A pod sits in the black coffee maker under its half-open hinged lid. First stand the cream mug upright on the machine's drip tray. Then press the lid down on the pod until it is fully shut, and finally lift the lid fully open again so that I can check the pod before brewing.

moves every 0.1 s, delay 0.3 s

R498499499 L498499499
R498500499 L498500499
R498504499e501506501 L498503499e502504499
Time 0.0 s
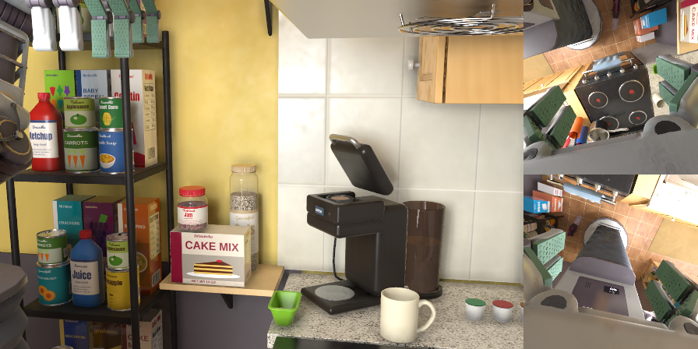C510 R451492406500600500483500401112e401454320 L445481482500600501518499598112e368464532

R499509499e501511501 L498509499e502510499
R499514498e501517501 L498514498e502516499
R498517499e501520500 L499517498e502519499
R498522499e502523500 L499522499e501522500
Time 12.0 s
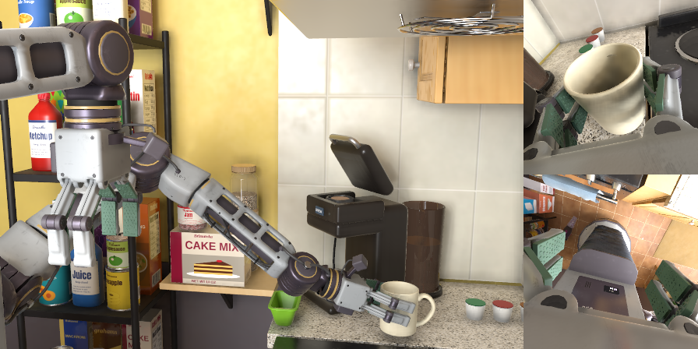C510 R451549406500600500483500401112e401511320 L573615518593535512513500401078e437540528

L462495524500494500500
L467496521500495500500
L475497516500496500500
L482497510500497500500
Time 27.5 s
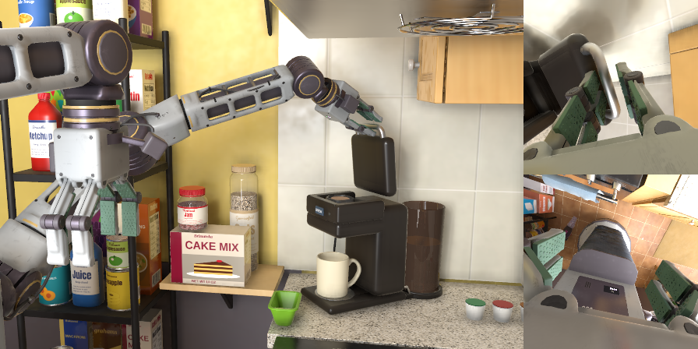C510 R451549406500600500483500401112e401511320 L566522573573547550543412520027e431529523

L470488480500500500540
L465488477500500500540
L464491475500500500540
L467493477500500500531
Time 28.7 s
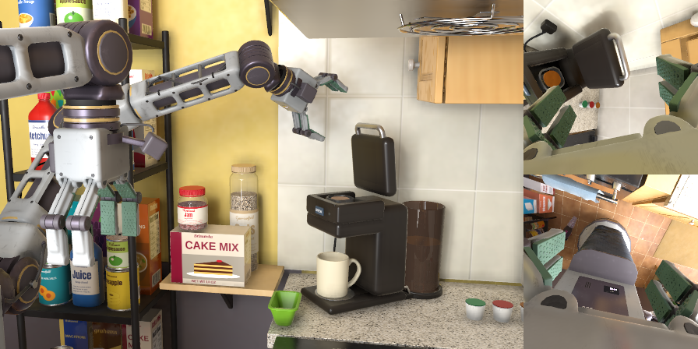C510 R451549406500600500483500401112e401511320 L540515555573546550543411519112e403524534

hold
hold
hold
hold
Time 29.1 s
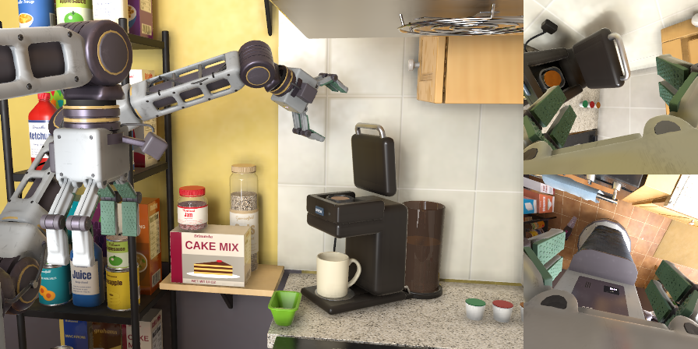C510 R451549406500600500483500401112e401511320 L540516555573546550543412519112e403524534

hold
hold
hold
hold
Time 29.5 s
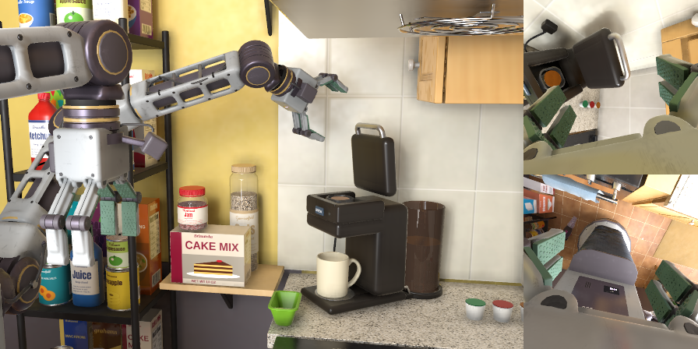C510 R451549406500600500483500401112e401511320 L541516555573546550543412519112e403524534

done
